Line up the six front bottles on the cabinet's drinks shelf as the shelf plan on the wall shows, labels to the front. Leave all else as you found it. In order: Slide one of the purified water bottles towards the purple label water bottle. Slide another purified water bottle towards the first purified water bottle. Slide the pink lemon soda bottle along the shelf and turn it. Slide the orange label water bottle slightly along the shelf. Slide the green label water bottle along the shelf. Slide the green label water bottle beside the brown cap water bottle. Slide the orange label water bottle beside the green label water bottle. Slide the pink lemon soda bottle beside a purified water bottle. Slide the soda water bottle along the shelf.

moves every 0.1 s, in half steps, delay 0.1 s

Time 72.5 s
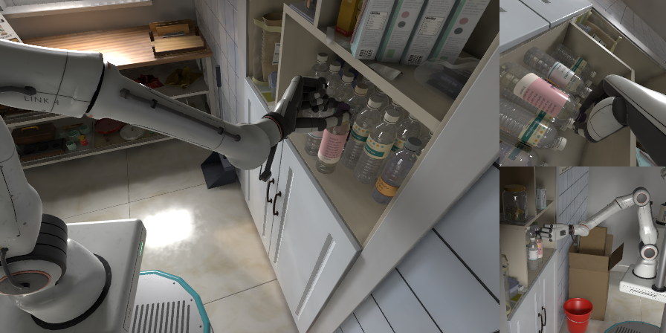C546 R557598392599504514486500599010t522544676i523588678m509562598r486557588l470556579e419533317

Rt502523493i503475491m500500496r500501496l500501497
Rm500500496r499501496l500501497
Rm500500496r499501496l500501497
R497498497m500501496l500501497
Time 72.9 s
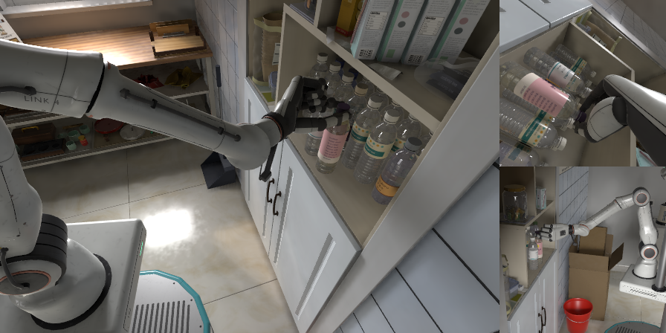C546 R557599392599504514486500599010t522544676i522588678m509562594r486558584l470558575e419533317

Rr500502498
Rm500502498r500502498l500501499
hold
Rr499502499
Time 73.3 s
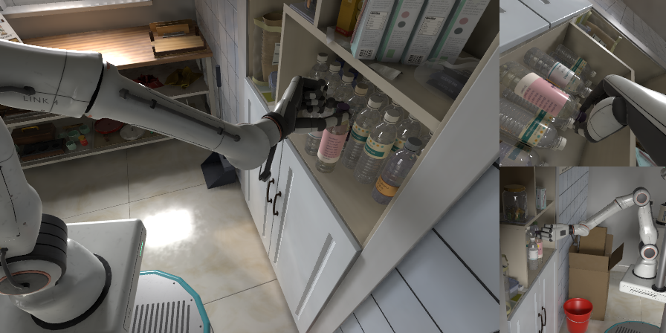C546 R556599392599504514486500599011t522544676i522588678m510564589r486560580l469560572e419533317

hold
R499490497
R497484497
R495482496501498498500
R489482494501496498500
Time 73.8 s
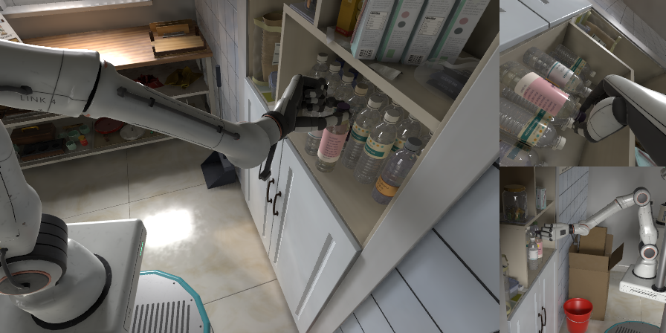C546 R556597392599504514486500599011t523544676i522588678m510564589r485561580l469560572e418533316

R483488494500494500500
R477488493500490500500
R469492493501484498500
R462494492501480498500
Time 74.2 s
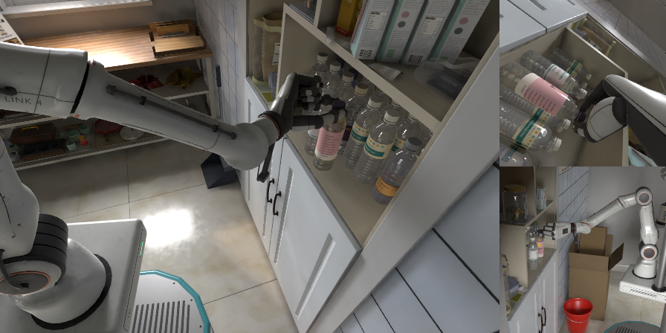C546 R551596391597504523477500597011t523544676i522588678m510564589r485561580l469560572e415532314

R458496497500478500500
R454494502502474501500t499523493
R452496510502470501500
R453496517500470500500
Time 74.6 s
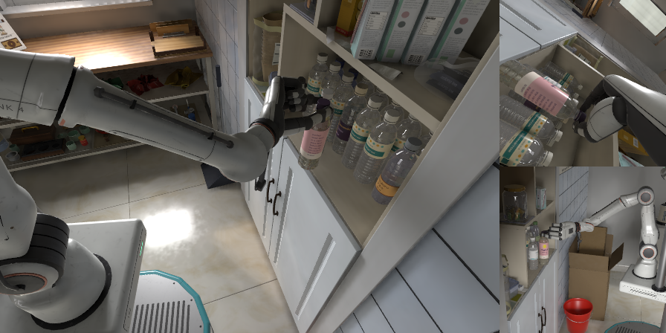C546 R542596392592504538462500592011t523544676i522588678m510564589r485561580l469560572e413531312

R460496526500468500500
R468498535501468498500
R477498545501468498500
R483496551502468501500
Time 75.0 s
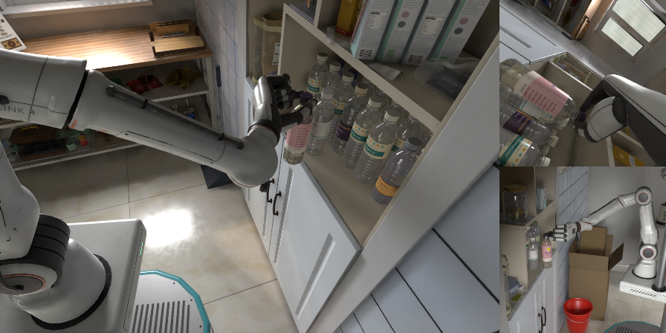C546 R533596402579504561439500579011t522544676i522588678m510564589r485561580l469560572e419532313

R493496559502468501500
R501496566500468500500
R509496578501466498500
R515496585503466499500
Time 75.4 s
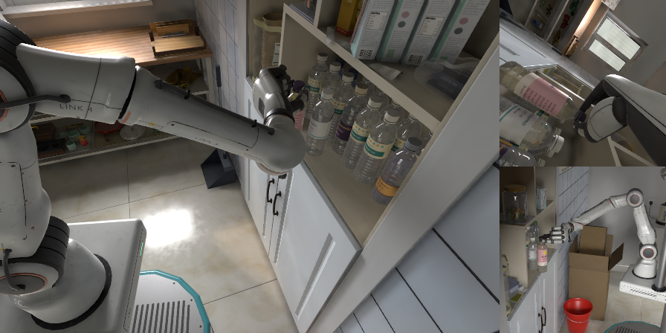C546 R532596418562504578421500562011t522544676i522588678m510564589r485561580l469560572e433538319

R520498589502470501500
R522494589502472501500
R522494583503476499500
R522496572503480499500
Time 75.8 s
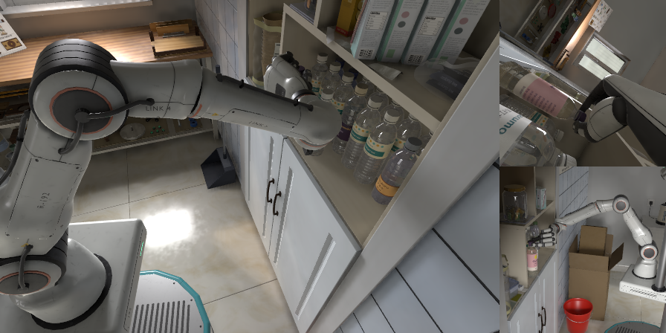C546 R536596436545505589411500545011t522544676i522588678m510564589r485561580l469560572e446546327

R518496560503484499500
R513498550503488499500
R508500535503492499500
R505504521503496499500
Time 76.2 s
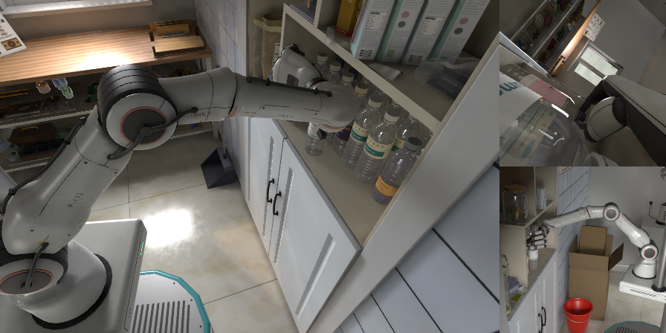C546 R539597449534505594406500534011t522544676i522588678m510564589r485561580l469560572e458559335

R502506507
R498504499
R497502497
hold
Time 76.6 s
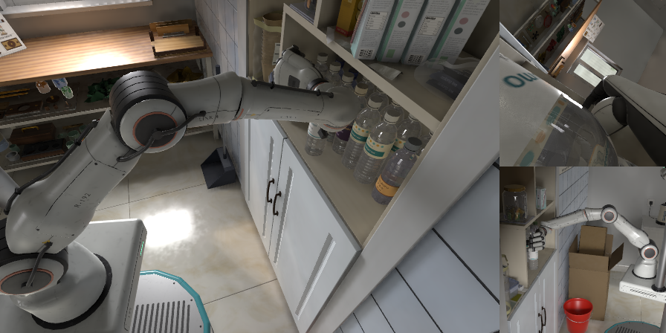C546 R540599452533504594406500533011t522544676i522588678m510564589r485561580l469560572e460562337

hold
R499500497t500512497i502487496
Rt501500500i500499500
Rt500499500i500501500
Rt500499500i500501500
Rt500499500i500502500
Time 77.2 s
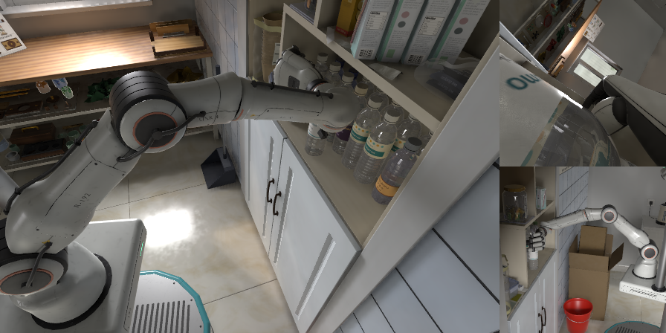C546 R540599452533503594406500533014t522541677i522591678m510564589r485561580l469560572e460562337

Rt500498500i500502500
Rt500495500i500506500m500498506r500497504l501497503
Rm500499506r501496505l500498504
Rm499499511r500498509l501498508
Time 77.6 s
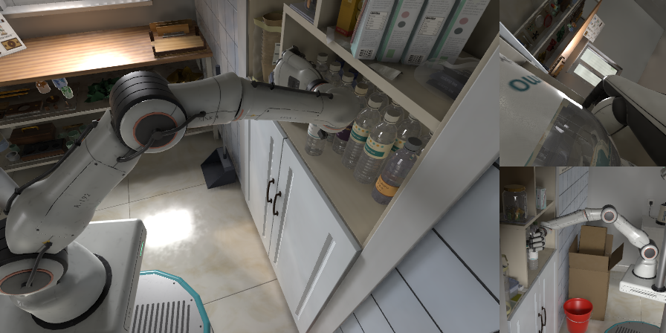C546 R540599452533504594406500533021t521537677i522596678m510562594r486558583l469557575e460563337

R497498497m499500506r500499507l500499505
Rm499501505r500500503
Rm500500503r500500503l500500502
Rm500500503r500500503l501500502
